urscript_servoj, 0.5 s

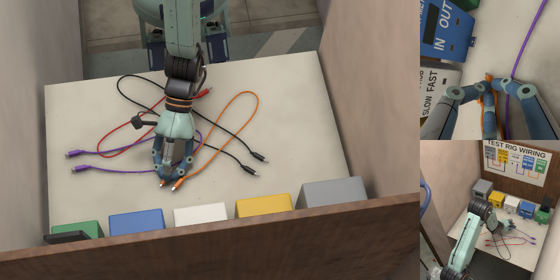R joints 6 34 124 -161 37 -5, 548 -111 16, 72 -28 -64, -59 23 -77, 5, tips 0 -8 146, 12 4 146, -10 4 146. Torso joints 266. Base. Camera 1126 -98 1328, -44 6 -90, 16 99 -1
servoj([0.1015, 0.5897, 2.1653, -2.8094, 0.6443, -0.0794])
rq_move(247)
set_thumb([0.000, -0.008, 0.146])
set_index([0.012, 0.004, 0.146])
set_middle([-0.010, 0.004, 0.146])
set_torso([0.266])
set_base([0.000, 0.000, 0.0000])

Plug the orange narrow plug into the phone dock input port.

servoj([0.1034, 0.5160, 2.1796, -2.7855, 0.5862, -0.1108])
rq_move(255)
set_thumb([0.000, -0.002, 0.143])
set_index([0.002, 0.001, 0.142])
set_middle([-0.001, 0.001, 0.142])
